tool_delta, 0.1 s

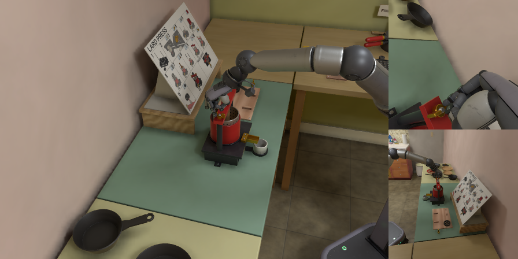R 35 734 942, 0 100 0, -100 0 -5, 0, tips 18 37 68, 14 42 105, 5 37 62, -8 34 56. Base. Camera 943, -3 65 76, 100 5 0

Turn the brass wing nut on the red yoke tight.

R486494501500498521500t500500500i499502500m500500500r500500500 B500500500
